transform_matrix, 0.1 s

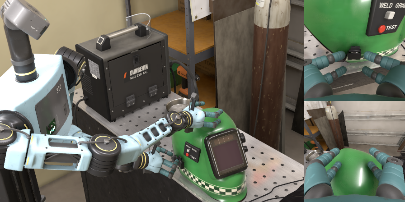R 536 332 265, 47 84 -29, 87 -50 -3, 64, tips 19 -40 131, 19 40 131, -19 40 130, -19 -40 131. L 419 258 83, 71 56 -42, 62 -78 0, 33, tips 19 25 109, 19 -24 109, -19 -24 109, -19 24 109. Camera 737 -1091 1181, -24 83 -51, 97 24 -7
right matrix: 0.173 0.867 0.467 0.536 0.237 -0.497 0.835 0.332 0.956 -0.034 -0.291 0.265; gripper: 0.064; thumb: 0.019 -0.040 0.131; index: 0.019 0.040 0.131; middle: -0.019 0.040 0.130; ring: -0.019 -0.040 0.131
left matrix: 0.331 0.622 0.709 0.419 0.264 -0.783 0.563 0.258 0.906 0.000 -0.424 0.083; gripper: 0.033; thumb: 0.019 0.025 0.109; index: 0.019 -0.024 0.109; middle: -0.019 -0.024 0.109; ring: -0.019 0.024 0.109

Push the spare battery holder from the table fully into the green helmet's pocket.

right matrix: 0.177 0.864 0.472 0.537 0.243 -0.503 0.829 0.332 0.954 -0.032 -0.299 0.258; middle: -0.019 0.040 0.131; ring: -0.019 -0.044 0.132
left matrix: 0.366 0.622 0.692 0.420 0.295 -0.783 0.548 0.259 0.883 0.003 -0.470 0.079; index: 0.019 -0.025 0.109
